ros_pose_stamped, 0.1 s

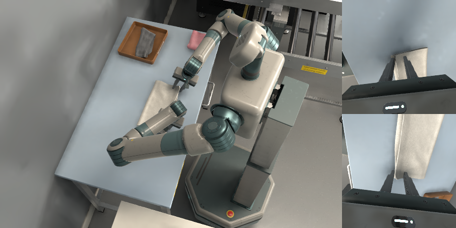R 446 -152 885, 33 5 -94, 93 14 34, 33. L 408 102 884, 33 5 -94, 93 15 34, 33. Base. Camera -71 810 2609, 24 -41 -88, -89 -45 -4
right_pose: {position: {x: 0.4462, y: -0.1525, z: 0.8848}, orientation: {x: 0.641, y: 0.748, z: 0.129, w: 0.113}}
right_gripper: {position: 0.0327}
left_pose: {position: {x: 0.4078, y: 0.1016, z: 0.8839}, orientation: {x: 0.641, y: 0.748, z: 0.129, w: 0.113}}
left_gripper: {position: 0.0326}
base: {forward: 0.0000, left: 0.0000, turn_left: 0.000}

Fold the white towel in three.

right_pose: {position: {x: 0.4459, y: -0.1527, z: 0.8859}, orientation: {x: 0.641, y: 0.748, z: 0.129, w: 0.113}}
right_gripper: {position: 0.0324}
left_pose: {position: {x: 0.4080, y: 0.1012, z: 0.8850}, orientation: {x: 0.641, y: 0.748, z: 0.129, w: 0.113}}
left_gripper: {position: 0.0324}
